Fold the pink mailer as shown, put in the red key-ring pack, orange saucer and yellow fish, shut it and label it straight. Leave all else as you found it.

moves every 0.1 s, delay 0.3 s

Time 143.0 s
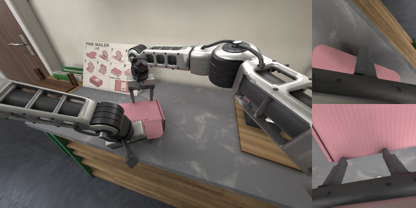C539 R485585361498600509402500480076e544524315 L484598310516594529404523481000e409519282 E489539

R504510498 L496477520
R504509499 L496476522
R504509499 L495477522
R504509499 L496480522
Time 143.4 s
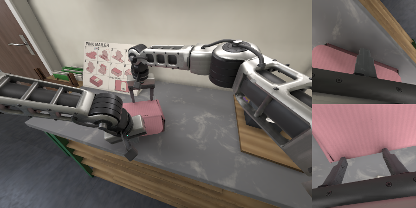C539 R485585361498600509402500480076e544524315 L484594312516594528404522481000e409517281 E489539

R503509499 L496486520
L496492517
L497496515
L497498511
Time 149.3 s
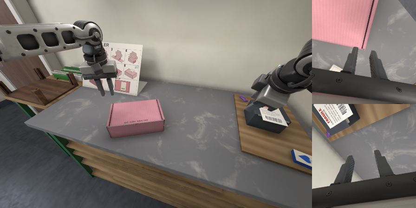C539 R588563327518585549445550433044e629533256 L451567349500600503401500483026e416513284 E489539

R536508491504494490500e491516462
R514502497e496505486
R502500500500500499500
hold
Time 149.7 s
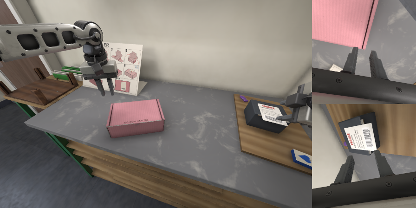C539 R612567322528575560467566432044e628547230 L452567349500600503401500483026e416512284 E489539

R500502500
R500515502
R502530504
R504537506e499502494
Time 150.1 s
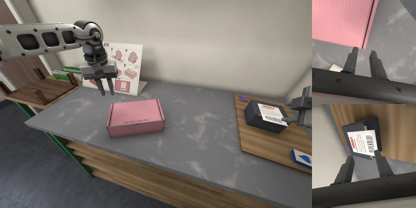C539 R614567322528574560469567433044e627549226 L452567349500600503401500483026e416512284 E489539

R504536508e500502499
R505523513e502500507
R507508516
R506495513
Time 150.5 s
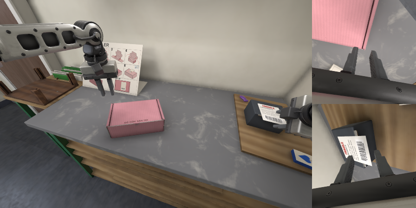C539 R615580324528575560469567432044e626548224 L452567349500600503401500483026e416512284 E489539

R503489505
R501488501
R500491501
R500494502
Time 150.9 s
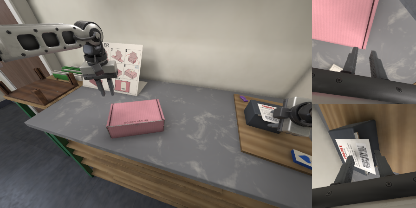C539 R617583329528575560468567432044e627548228 L452568349500600503401500483026e416512284 E489539

R500495502500500500495
R500500501
R500506501501500500495
R500507501
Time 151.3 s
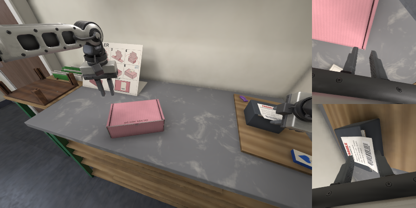C539 R617579329528575560468567432043e628547230 L452568349500600503401500483026e416513284 E489539

R501504502500500500495
hold
R501502503501500500495
hold
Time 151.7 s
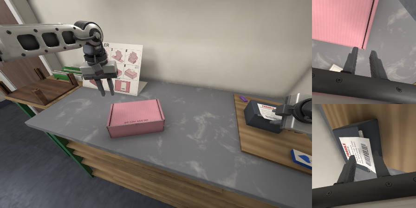C539 R617580329528575560468566432035e628547229 L452568349500600503401500483026e416513284 E489539

R500500499500500500495
hold
R500500500500500500495
hold
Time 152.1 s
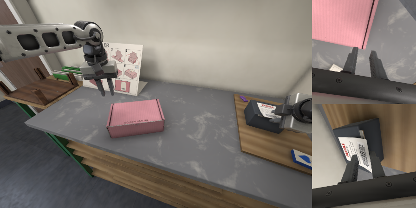C539 R617580330528574561468567433020e628547229 L452568349500600503401500483026e416513284 E489539

R500500500500500500495
hold
R500500500500500500497
hold
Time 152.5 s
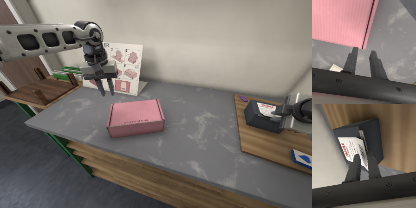C539 R617580329528574561468567433010e628547229 L452568349500600503401500483026e416512284 E489539

R500501499499500500497
R500501499
R499504497498500501500
R499498497
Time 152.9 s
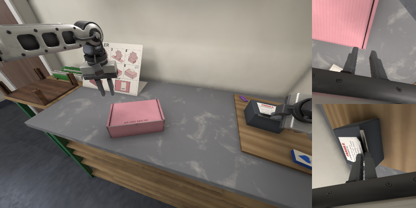C539 R617579330529573562469568434003e628547229 L452568349500600503401500483026e416513284 E489539

R499489498e501502502
R499476497e501501505
R500464500e502499509
R500459500e502496513
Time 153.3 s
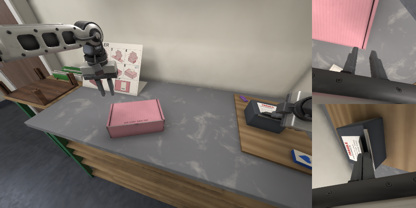C539 R618578330529574561469568433000e628547229 L452568349500600503401500483026e416512284 E489539

R500458499e503495513
R499471499e502496510
hold
hold
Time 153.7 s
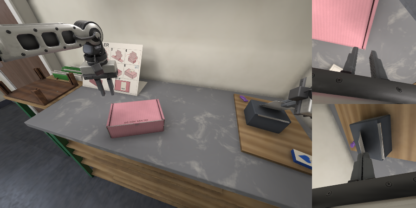C539 R617563330528574561469567433000e628547233 L452567349500600503401500483026e416512284 E489539

R501501500
R497500500
R475499504501497500500
R448498509502493499500
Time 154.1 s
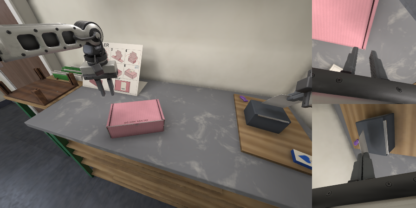C539 R617558329528575561469567432000e629546236 L452568349500600503401500483026e416512284 E489539

R434498511502491499500 L499500501
R432498510502491500500
R433498510502491500500
R432498511502491500500
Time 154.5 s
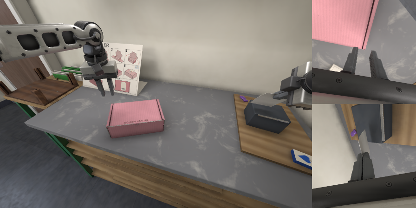C539 R603557332525573564474568432000e629542240 L452568349500600503401500483026e416513284 E489539

R432498511502491500500
R432498510502491500500e475468558
R432499510502491500500
R433499510502491499500
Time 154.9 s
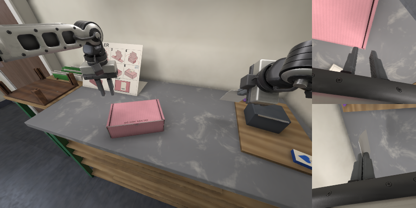C539 R577556336517571568482570431000e627531261 L451567349500600503401500483026e416513284 E489539

R432502509502490500500
R432503509502490500500e451482545
R432505508502490500500e447485540
R432506508502491500500e445490535
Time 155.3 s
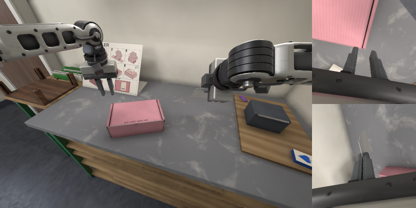C539 R544556340508569572493572431000e614518286 L451567349500600503401500483026e417512284 E489539

R432506508502491501500e444495529
R432506508502491501500
R433507507502491500500
R436509506502491500500
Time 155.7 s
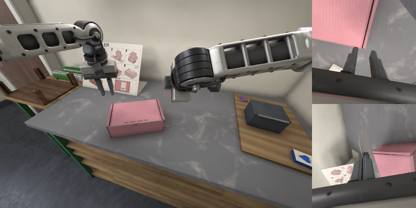C539 R515558344498567574502574433000e591512304 L451567349500600503401500483026e417512284 E489539

R457517497502493501500
R482526488 L503501500
R499530484 L520507503
R503529484 L538513507
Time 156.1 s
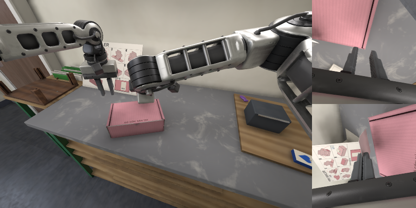C539 R487562346489565575510576436000e566513312 L452567349500600503401500483026e417512284 E489539

R503527487e494510502 L548517509
R502525490e494510502 L550517509
R501516494 L549517509
R501507497 L547516509
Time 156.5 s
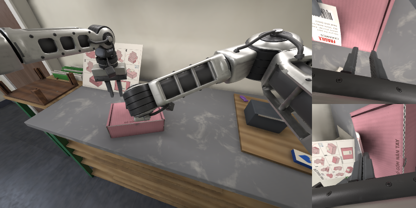C539 R486574340487564575510577436000e561519314 L462571351500600503401500483026e422514287 E489539

L531511506
hold
hold
hold
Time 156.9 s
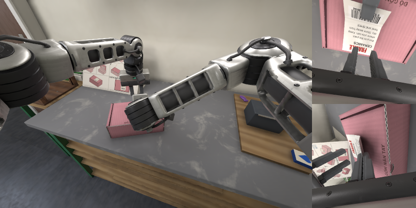C539 R486580337487564576510577437000e559522315 L483578354500600503401500483026e441520292 E489539

hold
L500500500
L501505501
L502515504
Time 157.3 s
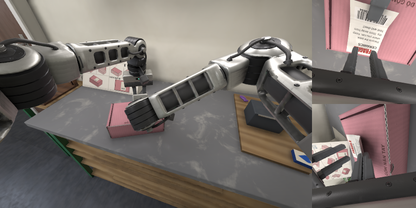C539 R486580337487564575510577436000e559522315 L483578355500600503401500483026e445521293 E489539

L502521505
L501519503
L501512501
L500509500
R500501500500500500513
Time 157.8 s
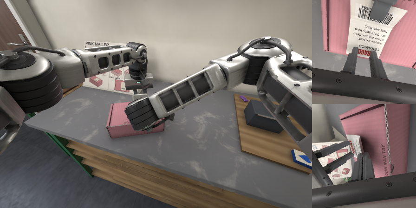C539 R486580337487564575510577436000e559522315 L484584356500600503401500483026e447524293 E489539

hold
hold
hold
R503493495
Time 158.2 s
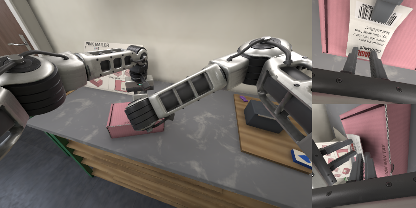C539 R486580338487564576510577437013e559522315 L484585357500600504401500483026e447525293 E489539

R510478481
R520469479
R533473494
R543479508 L500504498
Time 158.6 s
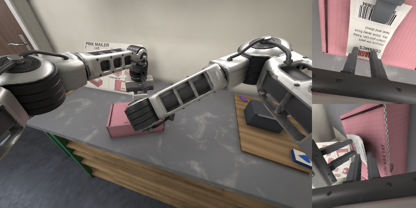C539 R487579337487564576510577437013e560522315 L484585357500600504401500483026e447525293 E489539

R546481512 L501495494
R546480512499500499540 L503490486
R545479511500500499540e555494472 L504492476
R537484509500500500538e543497474 L504502474
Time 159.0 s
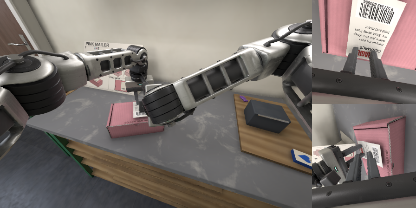C539 R497568332487564576510577437013e574515312 L484585357500600504401500483026e447525293 E489539

R519493504 L502512485
L500513497
L499508500
L499502499
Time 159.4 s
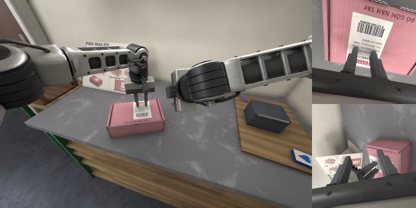C539 R517560337487564576511577437054e596513301 L485583349500600503401500483026e438520292 E489539

L500493495
R500500501 L502489487
L504492476e487485495
L504503475
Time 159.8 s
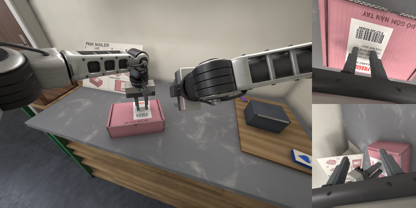C539 R519559337487564575511576436065e598514300 L486585347500600504401500483026e437521292 E489539

L502511486
L501513496
L500508500
L497494500
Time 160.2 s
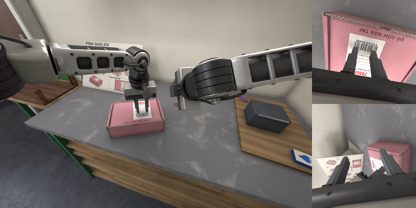C539 R519559337487564575511576436065e598514300 L487583338500600504401500483026e433516291 E489539

L492471498501500500500
L480455494502500500540
L463459487504500501500
L451471484505500501500
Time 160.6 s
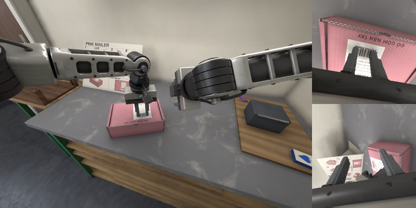C539 R519559337487564575511576436065e598514300 L487585337499600503401500483026e432517290 E489539

L446476482505500501500
L445476482505501501500
L445476482505501501500
L456481485504500501500e466493467
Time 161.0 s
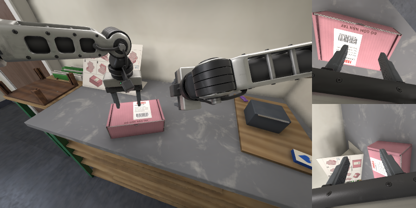C539 R519559337487564575511576436065e598514300 L473569333499600509401500483066e417507283 E489539

L478491492
L495499498500500501500
L500501501
hold
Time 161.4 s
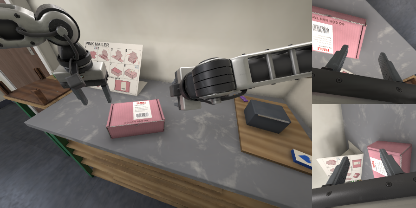C539 R519559337487564575511576436065e598514300 L451559325498599517401501484066e399503268 E489539

hold
hold
hold
hold
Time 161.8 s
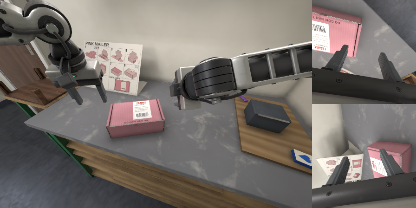C539 R519559337487564575511576436065e598513300 L449558325497598517401500484066e398503266 E489539

hold
hold
hold
hold
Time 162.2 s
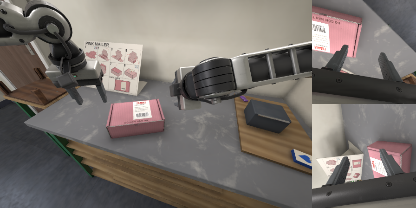C539 R519559337487564575511576436065e598513300 L449558325497599517401500484066e398503267 E489539

hold
hold
hold
hold
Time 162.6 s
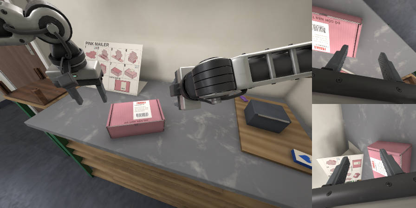C539 R519559337487564575511576436065e598513300 L449558325497599517401500484066e398503267 E489539

done
